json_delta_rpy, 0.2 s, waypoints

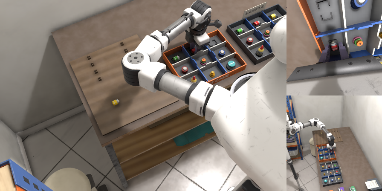R 646 -250 22, 0 0 -100, -97 24 0, 29. Base. Camera 122 418 1085, 41 -29 -87, -65 -76 -5

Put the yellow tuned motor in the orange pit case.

{"arm": {"position": {"x": 0.0, "y": 0.0, "z": 7.0}, "rotation": {"roll": 0.1, "pitch": 0.1, "yaw": 0.0}, "grip": 0.31}, "base": {"forward": -0.2, "left": 0.1, "turn_left": 0.0}}
